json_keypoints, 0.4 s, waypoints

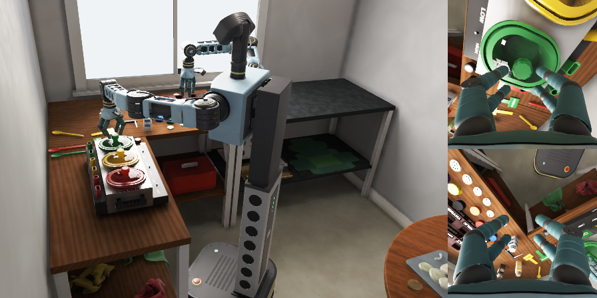R 418 -282 279, 0 0 -100, -21 98 0, 40, tips 19 -28 131, 19 28 131, -19 28 131, -19 -28 131. L 610 89 162, 0 0 -100, 36 93 0, 42, tips 18 29 131, 19 -29 131, -19 -28 131, -19 28 131. Base. Camera -447 1372 1013, 32 -81 -49, -92 -40 6
{"right": {"points": [417.9, -281.8, 398.6, 424.1, -311.5, 278.6, 411.5, -252.4, 278.6], "thumb": [18.9, -28.4, 131.4], "index": [18.6, 28.3, 131.2], "middle": [-18.6, 27.9, 130.9], "ring": [-18.6, -27.8, 130.9]}, "left": {"points": [610.1, 89.4, 281.6, 621.0, 118.2, 161.5, 599.0, 60.4, 161.6], "thumb": [18.2, 29.0, 131.2], "index": [18.6, -29.1, 131.1], "middle": [-18.6, -28.5, 131.2], "ring": [-18.6, 28.4, 131.2]}, "base": [0.0, 0.0, 0.000]}

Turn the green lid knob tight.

{"right": {"points": [418.0, -281.9, 398.5, 424.2, -311.9, 278.5, 411.6, -252.4, 278.4], "thumb": [19.0, -28.3, 131.4], "index": [18.6, 28.5, 131.4], "middle": [-18.6, 28.1, 130.7], "ring": [-18.6, -28.2, 131.0]}, "left": {"points": [610.0, 89.2, 281.2, 619.4, 112.4, 161.2, 601.1, 65.7, 161.2], "thumb": [18.2, 23.2, 131.3], "index": [18.6, -23.6, 131.2], "middle": [-18.6, -16.6, 131.0], "ring": [-18.6, 16.6, 131.0]}, "base": [-0.1, 0.0, -0.001]}
